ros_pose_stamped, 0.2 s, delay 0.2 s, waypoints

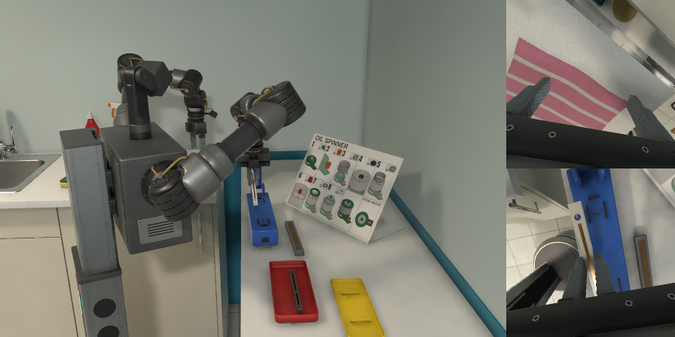R 434 88 1020, 7 19 -98, 94 -35 0, 13. L 375 509 1035, 0 0 -100, 0 -100 0, 110. Camera -207 -1361 1618, 38 86 -33, 91 -41 -2
right_pose: {position: {x: 0.4340, y: 0.0877, z: 1.0197}, orientation: {x: -0.819, y: -0.566, z: -0.081, w: 0.057}}
right_gripper: {position: 0.0129}
left_pose: {position: {x: 0.3748, y: 0.5091, z: 1.0354}, orientation: {x: 1.000, y: 0.000, z: 0.000, w: 0.000}}
left_gripper: {position: 0.1100}

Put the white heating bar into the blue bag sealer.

right_pose: {position: {x: 0.4624, y: 0.0891, z: 0.9502}, orientation: {x: -0.821, y: -0.570, z: -0.004, w: 0.003}}
right_gripper: {position: 0.0000}
left_pose: {position: {x: 0.3757, y: 0.5093, z: 1.0350}, orientation: {x: 1.000, y: 0.000, z: 0.000, w: 0.000}}
